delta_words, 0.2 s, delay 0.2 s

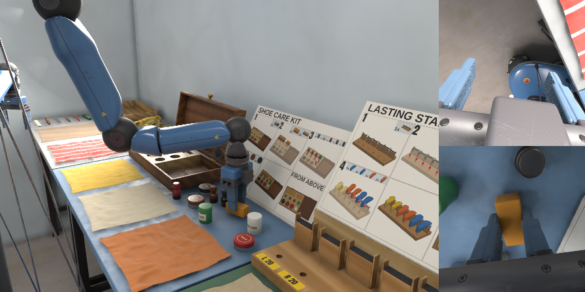R 49 508 1009, 0 100 0, 62 0 78, 29. L -845 409 1534, 0 100 0, 98 0 -21, 94. Base. Camera 548, 0 31 95, 100 0 0

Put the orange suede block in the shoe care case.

R left 15 up 49 away 33 cw 2 close 3 L right 0 B500500500
